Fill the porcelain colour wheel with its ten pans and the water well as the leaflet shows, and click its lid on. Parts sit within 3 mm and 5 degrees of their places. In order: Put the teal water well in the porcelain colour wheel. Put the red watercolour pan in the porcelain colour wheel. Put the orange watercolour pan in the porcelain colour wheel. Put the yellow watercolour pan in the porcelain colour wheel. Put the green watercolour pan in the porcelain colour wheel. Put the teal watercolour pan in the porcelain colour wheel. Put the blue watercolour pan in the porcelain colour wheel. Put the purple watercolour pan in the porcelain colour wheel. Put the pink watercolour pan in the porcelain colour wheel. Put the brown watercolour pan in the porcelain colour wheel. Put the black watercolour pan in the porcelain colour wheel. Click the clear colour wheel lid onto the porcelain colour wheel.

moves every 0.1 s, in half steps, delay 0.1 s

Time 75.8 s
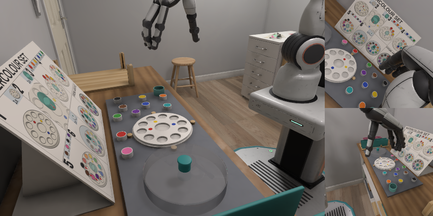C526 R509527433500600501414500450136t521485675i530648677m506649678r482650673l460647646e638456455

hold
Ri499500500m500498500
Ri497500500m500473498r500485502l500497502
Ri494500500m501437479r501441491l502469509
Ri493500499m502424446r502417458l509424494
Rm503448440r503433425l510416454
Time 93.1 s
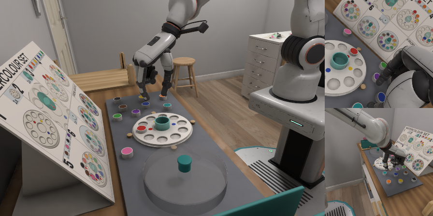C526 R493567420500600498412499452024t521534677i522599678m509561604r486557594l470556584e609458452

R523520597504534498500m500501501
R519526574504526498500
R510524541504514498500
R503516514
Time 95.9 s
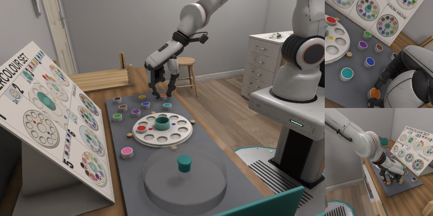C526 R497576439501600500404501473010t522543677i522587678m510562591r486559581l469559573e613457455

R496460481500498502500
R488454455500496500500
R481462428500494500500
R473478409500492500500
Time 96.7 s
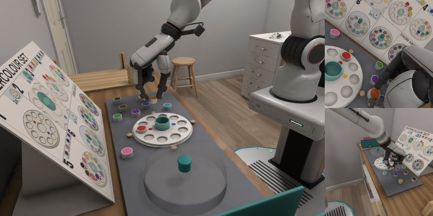C526 R488567410501600501406501465010t522543677i522587678m510563589r485560580l469560572e608458450

R475506407498490502500
R480518422498492502500
R487524450
R494522477
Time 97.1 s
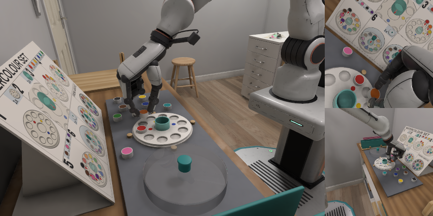C526 R483569392501600502409502459010t522543677i522587678m510563589r485560580l469560572e598461444

R498514496
hold
hold
hold
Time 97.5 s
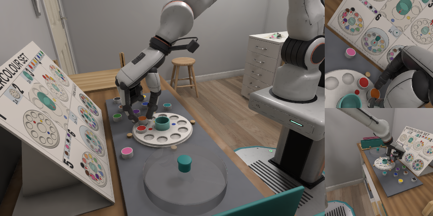C526 R482572390500600501409501459010t522543677i522587678m510563589r485560580l469560572e595462443

hold
R502502502
R504506502
R504510502
R502510502
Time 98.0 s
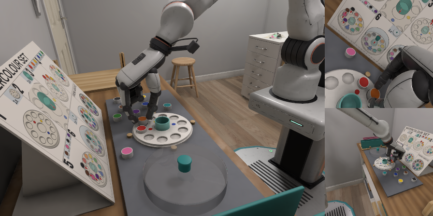C526 R482573390500600500409500459010t522543677i522587678m510563589r485560580l469560572e595462443

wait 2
R502500500
hold
Rt500508498i501492498m500501500
R502498502500504500500t500503499i500497499
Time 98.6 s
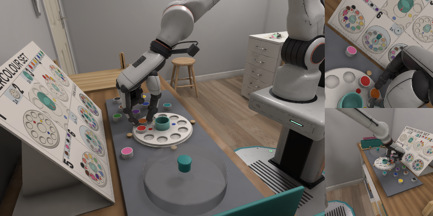C526 R482574390500600500409500459010t521543677i522587678m510563589r485560580l469560572e595463442

R502498502500510500500t500499500i500501500m500499500
Rt500499500i500501500m500499500
Rt500498500i500502500
Rt501498500i500502500
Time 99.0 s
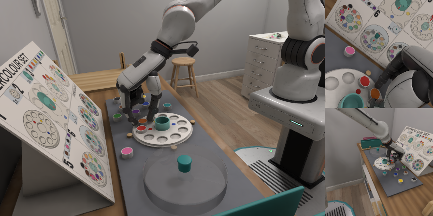C526 R482574390500600500407501463012t521542677i522589678m510563589r485560580l469560572e595462442

Rt500494500i499507500m500500503r500499502l500499502
Rt500490500i499509500m500497505r501496504l500500504
R501488508500502500500t500492500m499499509r500498508l500498505
R500474516500504500500t500497500m499500506r500499506l501497508
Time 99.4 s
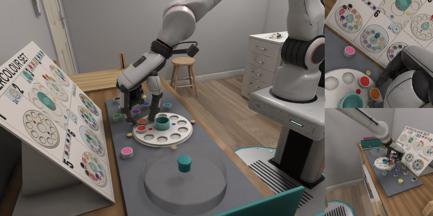C526 R482574390500600500407500463021t521536677i521596678m510562592r486558582l468559574e595462442

R496462542500510502500t500502500m500500504r500500504
R493462574500520500500m500500503r500500503l501498504
R490472598500526500500m500500503r500500503l501500502
R487486607500526500500m500500503r500500503l501500502
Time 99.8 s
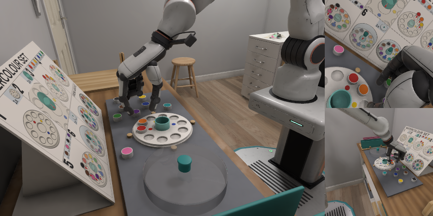C526 R481568399500600500404500471025t521534677i521599679m509560599r486557589l469556582e599461445

R489498611500526500500m500500503r500500503
R489502611502528498500m500500503r500500503
R490508604502528498500m500501503
R491520594502524500500
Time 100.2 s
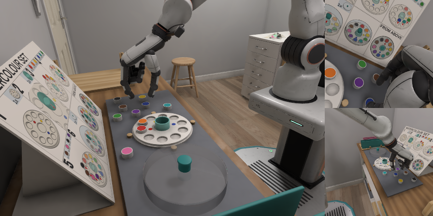C526 R479567422500600499400500491024t521534677i521599679m509560603r486557593l470556584e602459450

R493526572504518500500m499501502
R496522538504510500500
R499514514
hold
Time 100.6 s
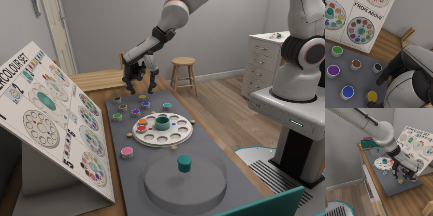C526 R477571437500600499400500504024t521534677i521599679m509561605r486557594l470556584e601460452

hold
hold
R502510500t500503500i500494499
R502520500t500505500i500493499
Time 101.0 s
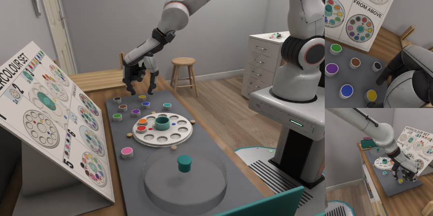C526 R477572437500600500400500504024t521534677i521599679m509561605r486557594l470556584e600460452

R502522500
R502512500t500504500i500496500
R502504500t500504500i500496500
Rt500504500i501496500
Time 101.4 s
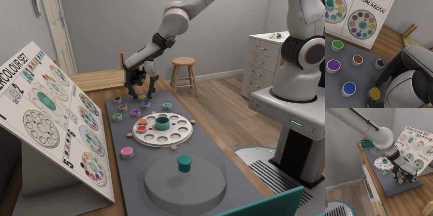C526 R477576437500600500400500504016t522539677i522593678m509561605r486557594l470556584e598460452

Rt500504500i501495500
Rt500504500
Rt500501500i500499500
Rt500504499i500496499m500501499r500500499l500500499
R502496500t500508498i500492498m500500496r500500496l500500496
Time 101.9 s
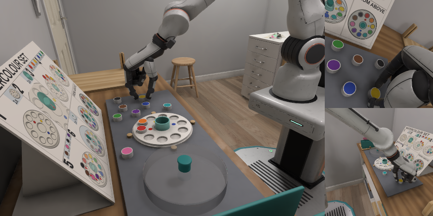C526 R477576437500600500400500504011t522543677i523590678m509561605r486557594l470556584e599460452

R503482492t500509497i500491497m500500495l501501496
R506466480m500500495r500500496l501501496
R515454451500498500500t501511497i501490497m500500495r500500496l501501497
R524454424500496500500m500500496r500500496l501501497
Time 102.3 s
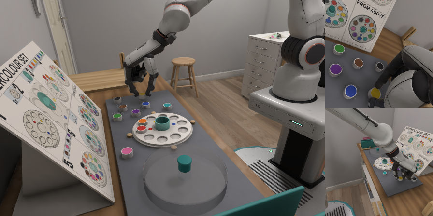C526 R478572434500600500400500504010t521544676i522588678m509562599r486557589l470557579e600460451

R527468408500496500500m500500496r500501496l500501497
R529488404500496498500m500500496r500501496l500501497
R529500404500496498500m500500496r500501496l500501497
R527504404498496500500m500500496r499501496l500501497
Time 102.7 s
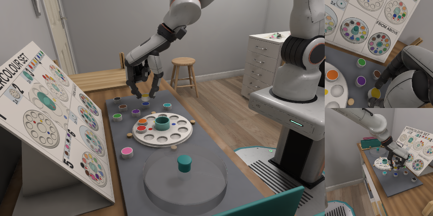C526 R483566415500600501400500502009t521544676i522588678m509562594r486558584l470558575e605459448

R524514418498496500500m500501496r499501497
R520524442
R511524467m500501498r500502499l500500499
R505518488
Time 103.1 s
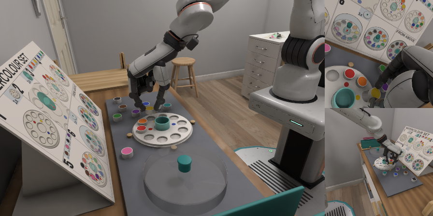C526 R488570399500600501400500500010t521544676i522588678m509563590r486558580l469559573e604459444

R502510500
Rr499502499
hold
hold
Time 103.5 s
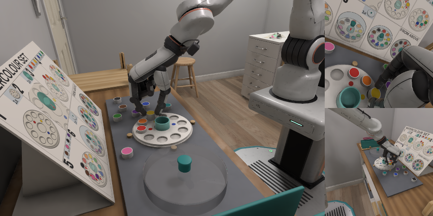C526 R488572398500600500400500499010t521544676i522588678m509564589r486561579l469559572e603460443

hold
hold
R502496504
hold
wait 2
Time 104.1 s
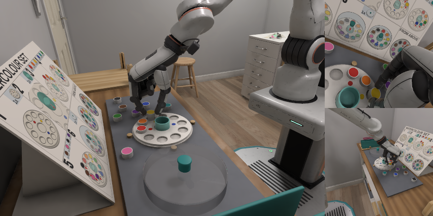C526 R488572398500600500400500499010t521544676i522588678m509564589r485561579l469559572e603460443

R500504500
R500508498
R500510500
R502510500
R502506502
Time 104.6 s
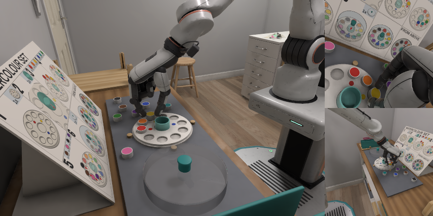C526 R488573398500600500400500499010t521544676i522588678m509564589r485561579l469559572e602460443

hold
hold
hold
R500498500500506500500t500505499i501495499
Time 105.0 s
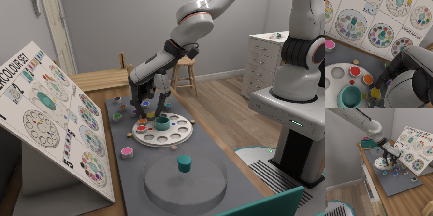C526 R488574398500600500400500499010t521544676i522588678m509564589r485561579l469559572e602460443

R500498500500510500500t499500500i500499500
Rt500499500i500501500
R502498502500502500500t501498500i500501500
Rt501498500i500502500
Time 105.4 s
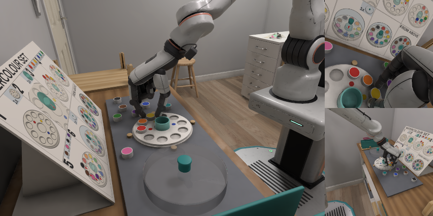C526 R488574398500600500400500504013t521542677i522589678m509564589r485561579l469559572e601460442

Rt500497500i500503500
Rt500493500i500508500m500499506r500498505l501498504
R500488502
R498474502i499505500m500499511r500497509l501497508
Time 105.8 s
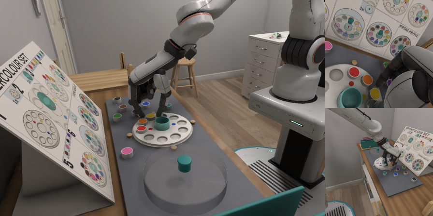C526 R488574398500600500400500504021t521537677i522595678m509563592r485560582l469558574e601460442

R480464504500506500500r500499506l500499505
R451464507500514500500m500501505r500500505l500500504
R422474512500522500500m500500503r500500503l501500502
R402488514500528500500m500500503r500500503l501500502
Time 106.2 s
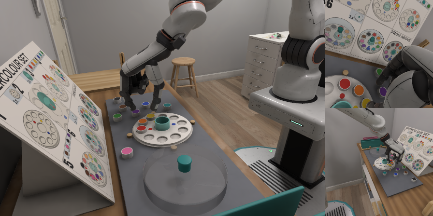C526 R480567399500600500401500511024t521535676i521599678m509562601r486558590l469556581e600461442

R404506515500526500500m499500503r500500503l501500502
R422520512502520502500m499500503r500499502l501500502
R451524509502514504500
R480522504r500499501
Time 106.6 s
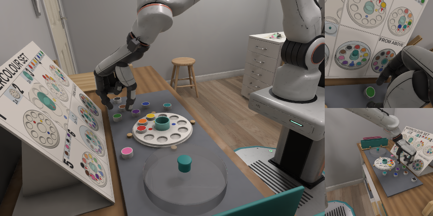C526 R462569402501600500404501529024t521534676i521599678m509562605r486557593l470556584e584469437

R496512502l500500501
R502504500
hold
hold
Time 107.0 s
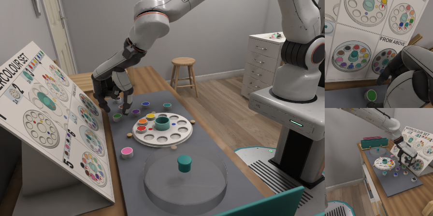C526 R460572402500600500405500530024t521534676i521599678m509561605r486557594l470556585e581471436

R502500500i500499500
R502510500t500505500i500495500
R502518500
R500518502i500494500
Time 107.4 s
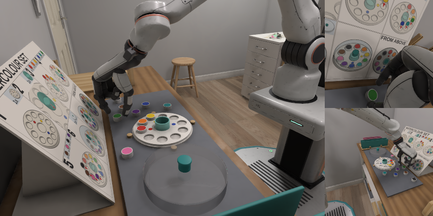C526 R460573402500600500405500530023t522536676i521598678m509561605r486557594l470556585e581471435

R500512502t500504500i500494500
R502506502i500494500
Rt500504500i500494500
R502498500t499504500i500494500
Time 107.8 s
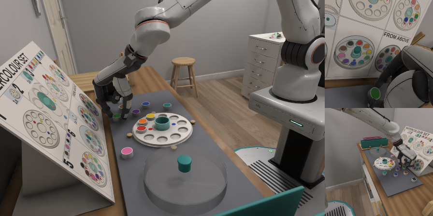C526 R460576402500600500405500530013t522542677i522590678m509562605r486557594l470556585e580471435

Rt500499500i500498499
Rt500503499i500495498m500500499r500500499l501500499
Rt501508498i501492498m500500496r500500496l501500496
R502496500t501511497i501491498
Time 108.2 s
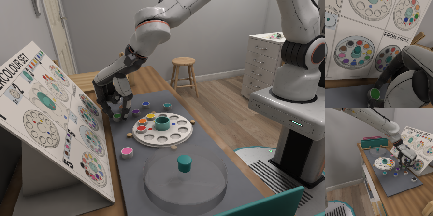C526 R460576402500600500405500530012t521541677i522587678m509562605r486557594l470556585e580471435

R504482500500502500500m500500495r500500496l501501496
R508466501t501511497i501491497m500500495r500500496l501501496
R532454501500506500500r500501496
R558454502500512500500t501511498m500500496r500501496l500501497
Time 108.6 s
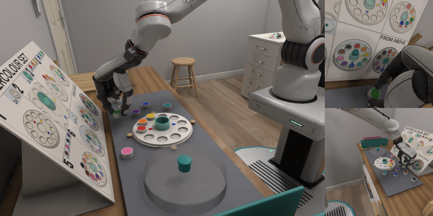C526 R461571402499600500405499531010t521543676i522587678m509562599r486557588l470557578e582470435

R582466500500516500500m500500496r500501496l500501497
R597486499500520498500
R602500500502520498500m500500496r500501496l500501497
R599504500502520498500
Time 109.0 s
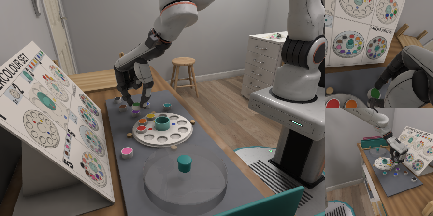C526 R479566402498600499410499543010t521543677i522587678m509563595r486557583l470558575e594464438

R586514500500518496500m500500496r500502498l500501498
R566522500500514496500
R538526502m500501497r499502499
R514520501
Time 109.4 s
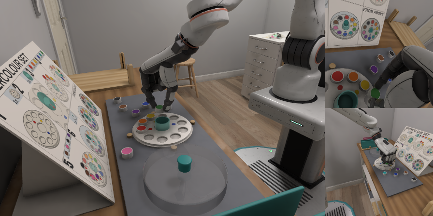C526 R496569401498600500415499553010t521543677i522587678m509563590r486559580l469559573e604460440

R504514502
hold
hold
hold
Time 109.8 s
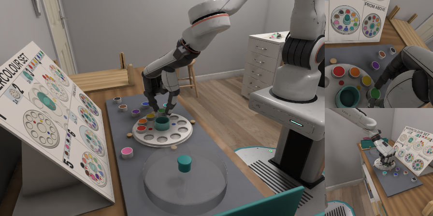C526 R496572402499600500415500553011t521543677i522587678m509564589r486560580l469559573e603460439

R502502502
R502506502
R502510500
R502510500
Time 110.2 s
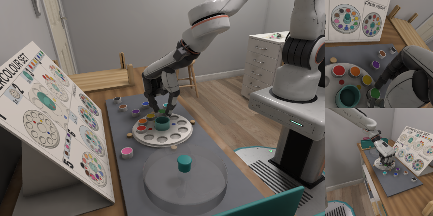C526 R497573402500600500415500553011t521543677i522587678m509564589r486560580l469559573e603460439

hold
hold
hold
R500498502500506500500t501508498i501493498r500501499
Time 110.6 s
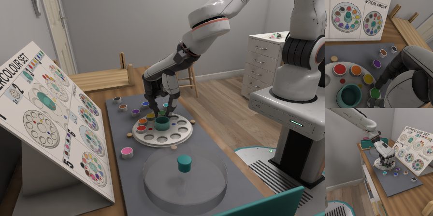C526 R497574402500600500415500553011t521543677i522587678m509564589r486560580l469559573e602461439

R500498502500512500500t500503499i500498499
Rt500499500i500501500r500499500
Rt500499500i500501500r500499500
Rt500498500i500501500
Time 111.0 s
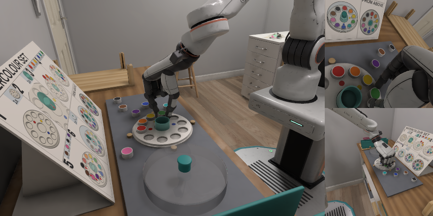C526 R497574402500600500418500558013t521542677i522589678m509564589r486560580l469559572e601461438

Rt500498500i499502500
Rt500495500i499506500m500499503r500500502l500499502
R502488502t500493500i499509500r500499502
R504474504500502500500t500495500i500507500m500500507r500498508l501497507
